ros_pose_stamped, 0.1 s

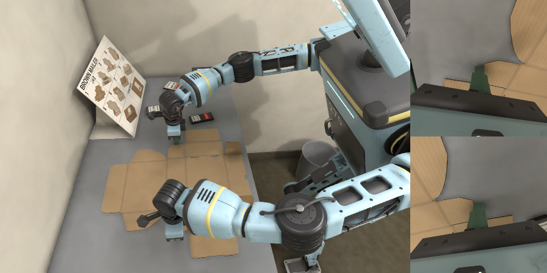R 653 -183 12, 0 -2 -100, -1 -100 2, 0. L 652 209 12, 0 1 -100, 1 -100 -1, 0. Base. Camera 591 560 801, -6 -69 -72, -100 8 0
right_pose: {position: {x: 0.6530, y: -0.1829, z: 0.0123}, orientation: {x: 1.000, y: -0.004, z: 0.001, w: 0.012}}
right_gripper: {position: 0.0000}
left_pose: {position: {x: 0.6518, y: 0.2090, z: 0.0123}, orientation: {x: -1.000, y: -0.006, z: -0.001, w: 0.007}}
left_gripper: {position: 0.0000}
base: {forward: 0.0000, left: 0.0000, turn_left: 0.000}

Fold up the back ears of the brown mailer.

right_pose: {position: {x: 0.6525, y: -0.1734, z: 0.0282}, orientation: {x: 1.000, y: 0.001, z: 0.001, w: 0.008}}
left_pose: {position: {x: 0.6520, y: 0.2013, z: 0.0283}, orientation: {x: -1.000, y: -0.004, z: -0.001, w: 0.003}}
